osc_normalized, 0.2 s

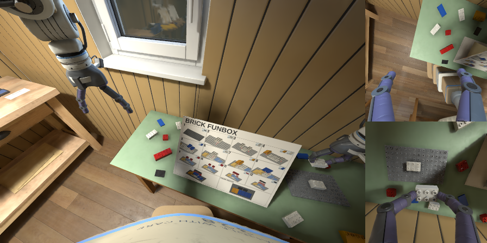R 310 -575 135, 0 1 -100, 15 99 1, 41, tips 0 -28 145, 0 30 146. L 400 252 344, 0 0 -100, 0 -100 0, 126, tips 0 75 146, 0 -74 147. Base. Head 0 48. Camera 97 -2 622, 67 0 -74, 0 -100 0

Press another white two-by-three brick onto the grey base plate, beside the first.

[-0.277, -0.107, -0.114, -0.001, 0.000, -0.019, 0.59, 0.000, 0.000, 0.000, 0.000, 0.000, 0.000, 0.000, 0.000, 0.000, 0.000, 0.000, 0.000, -1.00, 0.000, 0.000, 0.000, 0.000, 0.000, 0.000, 0.000, 0.000, 0.000, 0.000, 0.000]
